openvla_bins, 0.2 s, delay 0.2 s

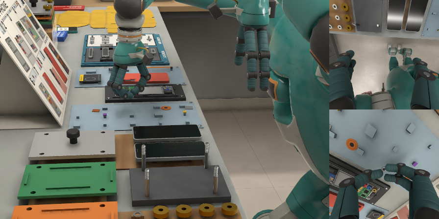R -87 -34 1390, -2 93 38, -73 25 -64, 2, tips 0 -11 130, 12 10 131, -12 7 130. L 159 -76 1050, -1 92 38, -11 -38 92, 126, tips 0 75 145, 12 -74 147, -12 -74 147. Base. Camera 526, 1 -93 -38

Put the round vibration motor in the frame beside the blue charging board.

146 117 158 126 173 146 0 128 128 128 128 128 128 128 128 128 128 128 128 128 128 128 255 128 128 128 128 128 128 128 128 128 128 128 128
